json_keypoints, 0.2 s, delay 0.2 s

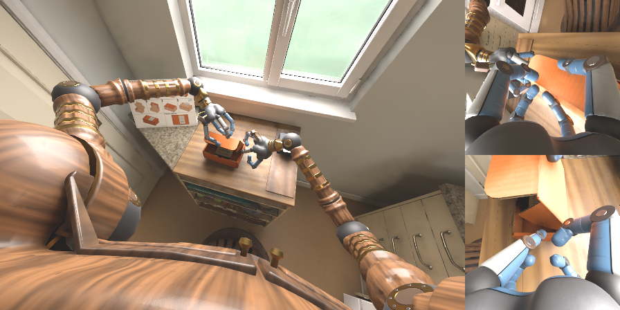R 591 111 87, 4 75 -66, 68 -51 -53, 16, tips 0 -1 180, 34 0 132, 0 35 132, -35 0 132. L 581 203 193, -35 -65 -67, -82 56 -11, 58, tips 0 54 178, 24 0 168, 0 -23 168, -31 -19 168. Base. Camera 101 22 816, 52 16 -84, 30 -96 0
{"right": {"points": [586.0, 20.5, 166.0, 579.1, 119.8, 96.6, 603.6, 101.4, 77.3], "thumb": [0.0, -1.3, 179.8], "index": [34.0, 0.4, 132.3], "middle": [0.2, 34.5, 132.1], "ring": [-34.7, -0.2, 132.4]}, "left": {"points": [623.3, 280.8, 273.3, 549.1, 224.5, 188.3, 612.8, 181.1, 196.8], "thumb": [0.0, 53.6, 178.2], "index": [23.8, 0.2, 168.2], "middle": [-0.1, -23.5, 168.4], "ring": [-31.0, -18.8, 168.0]}, "base": [0.0, 0.0, 0.000]}

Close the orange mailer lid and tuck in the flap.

{"right": {"points": [586.1, 21.2, 159.7, 584.0, 115.8, 85.0, 598.9, 104.5, 73.5], "thumb": [0.0, 9.5, 173.5], "index": [34.6, 0.5, 132.9], "middle": [0.2, 34.6, 132.0], "ring": [-34.6, -0.2, 132.5]}, "left": {"points": [616.4, 288.1, 266.0, 554.6, 228.1, 176.6, 605.0, 191.6, 188.7], "thumb": [0.0, 33.5, 170.8], "index": [25.2, 0.2, 169.4], "middle": [-0.1, -25.6, 169.3], "ring": [-27.0, -0.3, 170.0]}, "base": [-0.1, 0.1, 0.000]}
